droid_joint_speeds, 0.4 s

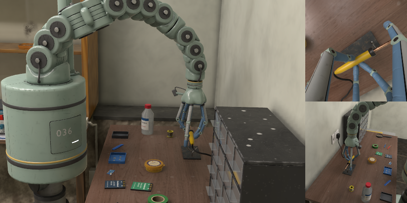R joints -36 21 -18 15 18 18 13, 323 453 83, 1 0 -100, 71 71 0, 15, tips 0 -14 191, 103 -34 189, 8 11 191, -8 11 191, -102 -33 189. Torso joints 190. Camera 1235 -693 626, -68 68 -27, 70 71 3

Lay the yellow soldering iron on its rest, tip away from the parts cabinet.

[0.01, 0.03, 0.00, -0.02, -0.05, 0.01, 0.05, 1.00, 0.000, 0.000, 0.000, 0.000, 0.000, 0.000, 0.000, 0.000, 0.000, 0.000, 0.000, 0.000, 0.000, 0.000, 0.000, 0.000]
